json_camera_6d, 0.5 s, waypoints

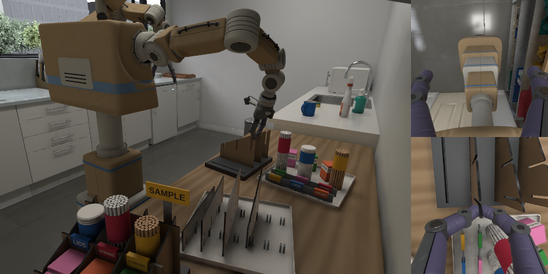R 198 -5 991, -15 80 58, 66 -35 66, 0, tips 0 -6 145, 0 7 146. L -216 -299 1276, -3 95 32, 85 19 -49, 126, tips 0 75 146, 0 -74 147. Base. Camera 1309, 3 -95 -32
{"right": {"position": [0.198, -0.005, 0.991], "rotation": [-0.731, -0.485, 0.479, 0.665, -0.352, 0.659], "gripper": 0.000, "thumb": [0.000, -0.006, 0.145], "index": [0.000, 0.007, 0.146]}, "left": {"position": [-0.216, -0.299, 1.276], "rotation": [0.524, -0.261, 0.811, 0.852, 0.191, -0.488], "gripper": 0.126, "thumb": [0.000, 0.075, 0.146], "index": [0.000, -0.074, 0.147]}, "base": [0.000, 0.000, 0.000]}

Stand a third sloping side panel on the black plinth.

{"right": {"position": [0.198, -0.005, 0.991], "rotation": [-0.731, -0.487, 0.479, 0.666, -0.352, 0.658], "gripper": 0.009, "thumb": [0.000, -0.014, 0.145], "index": [0.000, 0.015, 0.147]}, "left": {"position": [-0.216, -0.298, 1.277], "rotation": [0.524, -0.261, 0.811, 0.852, 0.190, -0.489], "gripper": 0.126, "thumb": [0.000, 0.075, 0.146], "index": [0.000, -0.074, 0.147]}, "base": [0.000, 0.000, 0.000]}
